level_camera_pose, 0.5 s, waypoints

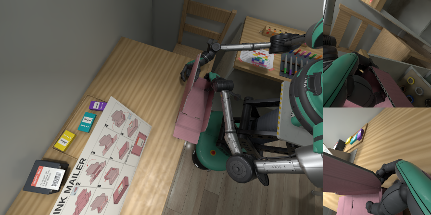R 171 702 453, -20 20 -96, -92 30 26, 44, tips 15 17 124, 23 76 125, 7 76 126, -10 40 66, -21 39 60. L 283 751 435, -30 95 11, -47 -4 -88, 27, tips 15 -25 124, 21 -69 125, 4 -66 125, -12 -65 122, -28 -66 109. Base. Camera 1570, 2 93 37, 100 -2 0
R543675363480520404408530526044t500500500i500500500m500500500r500500500l500500500 L571688359470595511453496412027t500500500i500500500m500500500r500500500l500500500 B500500500

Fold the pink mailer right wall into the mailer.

Rr500499500 L571688359471595512453497412005t501485497i500510499m500507499r500504500l500505500
